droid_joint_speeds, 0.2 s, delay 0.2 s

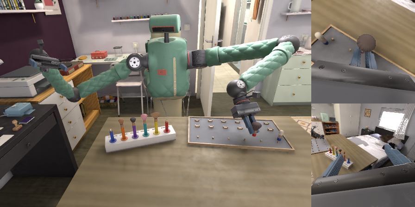R joints 18 64 25 112 111 -58 137, 665 -548 351, 74 67 -7, 64 -67 37, 110. L joints 118 58 -124 120 -136 64 89, 814 333 66, 76 16 -63, 21 -98 0, 13. Torso joints 451. Base. Camera 1467 -62 555, -89 -3 -46, -1 100 -5

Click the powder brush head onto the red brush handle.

[0.01, 0.01, -0.01, 0.00, 0.00, 0.00, 0.01, 0.00, 0.04, -0.29, 0.14, 0.10, 0.15, 0.09, 0.11, 1.00, -0.004, 0.000, 0.000, 0.00]
